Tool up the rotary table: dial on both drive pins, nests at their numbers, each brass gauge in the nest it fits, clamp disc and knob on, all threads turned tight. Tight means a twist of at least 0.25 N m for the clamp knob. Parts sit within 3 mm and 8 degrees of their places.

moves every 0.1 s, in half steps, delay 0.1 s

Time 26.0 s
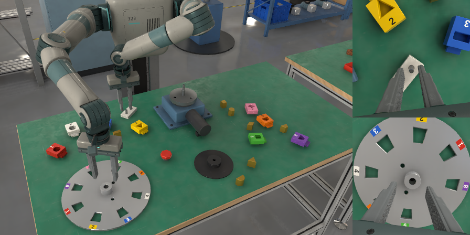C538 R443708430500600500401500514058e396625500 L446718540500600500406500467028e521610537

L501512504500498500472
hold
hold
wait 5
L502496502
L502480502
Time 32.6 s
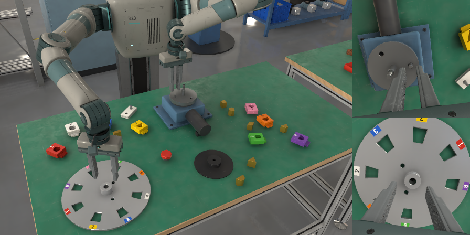C538 R443708430500600500401500514058e396625500 L501689542499600500411500455021e578594563

L420492512500506500500
L391530514500508500507e398508432
L373558518500510500500e376520419
L366570521500510500500e361532419
L364576522500510500500e361544423
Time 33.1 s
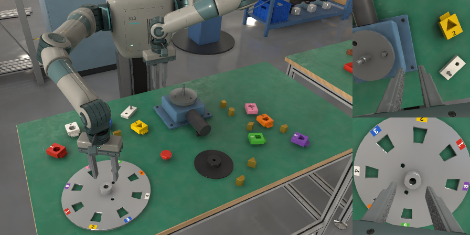C538 R443708430500600500401500514058e396625500 L481691544500600501409500459028e562591555

L366576523500508502500e358552433
L376578522500508502500e366556444
L391576518498508502500
L420568514
L450554510
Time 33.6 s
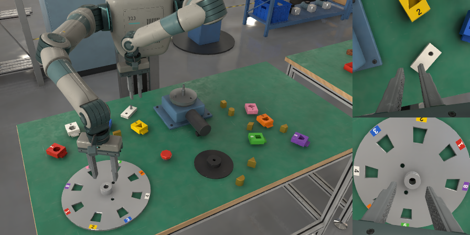C538 R443708430500600500401500514058e396625500 L455708548501600501406501465028e532600541

L475534505
hold
L500504502500502502500
hold
hold
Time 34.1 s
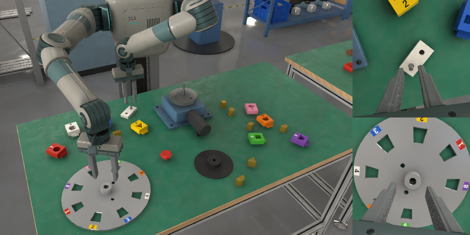C538 R443708430500600500401500514058e396625500 L450714549500600500406500466028e524606539

hold
L500512502
L500524502
L502536502498500500500
L502536502
L501526504
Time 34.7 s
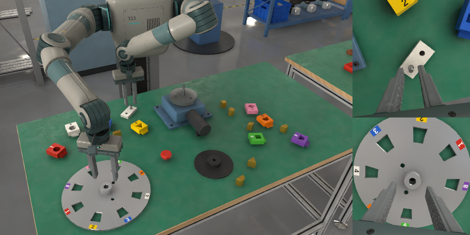C538 R443708430500600500401500514058e396625500 L450717549500600500406500466028e524609538

L501512504500500500472
hold
hold
hold
hold
hold
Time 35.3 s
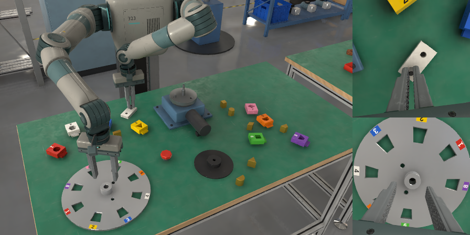C538 R443708430500600500401500514058e396625500 L450720549500600500406500467009e523611537

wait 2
L500496502
L500480502
L502458502
L514428500500498500500e526448518
L533404498
L565392494500496500500
